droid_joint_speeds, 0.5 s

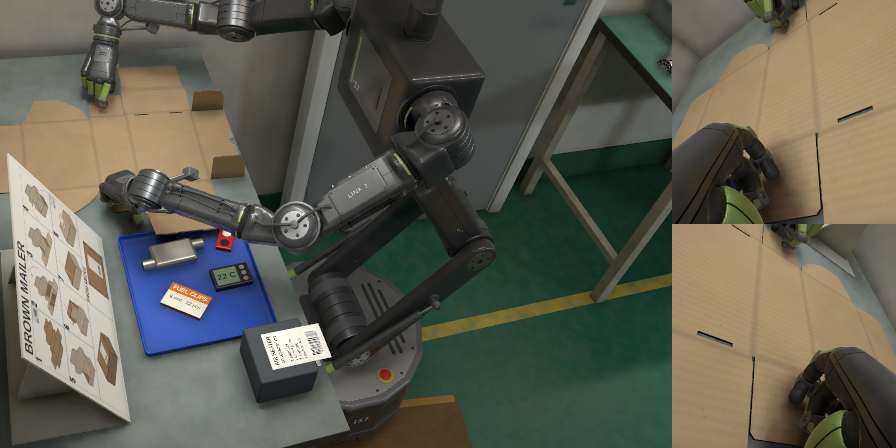R joints 50 36 -14 37 74 -88 -89, 553 -423 797, 2 8 -100, 39 92 8, 26, tips 17 19 106, 16 75 108, 6 44 74, -10 40 66, -22 39 60. L joints 58 8 -63 54 81 -52 -44, 571 -73 798, 3 -10 -99, -30 95 -10, 25, tips 16 -19 106, 16 -75 107, 6 -43 74, -10 -40 66, -21 -39 60. Torso joints 410. Base. Camera 776 1087 2112, -36 -58 -73, -92 34 19

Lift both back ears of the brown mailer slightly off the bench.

[-0.03, -0.01, 0.01, 0.08, 0.00, 0.00, 0.06, 0.72, 0.000, 0.000, 0.000, 0.000, 0.000, 0.000, 0.000, 0.000, 0.000, 0.000, 0.000, 0.000, 0.000, 0.000, 0.000, 0.01, -0.03, 0.00, -0.02, -0.01, -0.01, 0.02, 0.73, 0.000, 0.000, 0.000, 0.000, 0.000, 0.000, 0.000, 0.000, 0.000, 0.000, 0.000, 0.000, 0.000, 0.000, 0.000, 0.000, 0.000, 0.000, 0.000]
